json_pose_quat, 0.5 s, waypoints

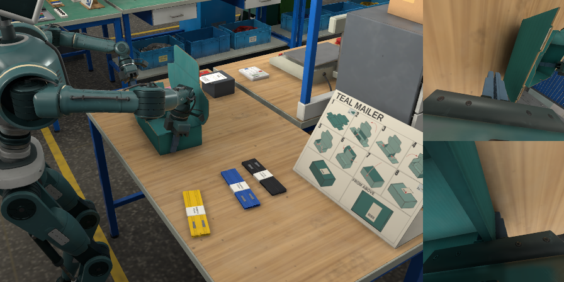R 463 -115 19, -26 -1 -96, 4 -100 0, 9. L 441 281 59, 4 -60 -80, 3 -80 60, 3. Base. Camera 83 -1348 849, 34 78 -53, 91 -41 -1
{"right": {"position": [0.463, -0.115, 0.019], "rotation": [0.003, 0.991, 0.018, -0.133], "gripper": 0.009}, "left": {"position": [0.441, 0.281, 0.059], "rotation": [0.316, 0.949, 0.021, 0.015], "gripper": 0.003}, "base": [0.000, 0.000, 0.000]}

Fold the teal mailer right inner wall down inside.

{"right": {"position": [0.457, -0.118, 0.007], "rotation": [0.007, 0.984, 0.020, -0.178], "gripper": 0.000}, "left": {"position": [0.444, 0.263, 0.053], "rotation": [0.327, 0.945, 0.022, 0.016], "gripper": 0.006}}
